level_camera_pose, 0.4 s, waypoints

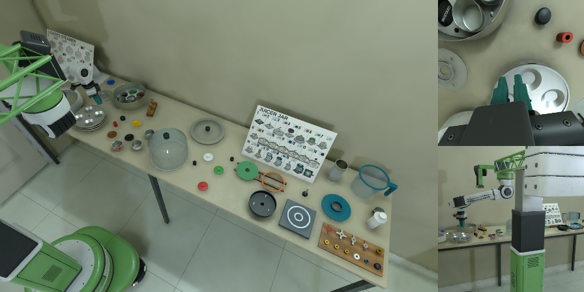R -685 1046 1137, 10 99 5, 40 1 -92, 14. Base. Camera 1977, 3 79 62, 100 -4 0
R329762534510599505540501408014 B500500500

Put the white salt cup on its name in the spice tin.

R355762509506600504556500417066
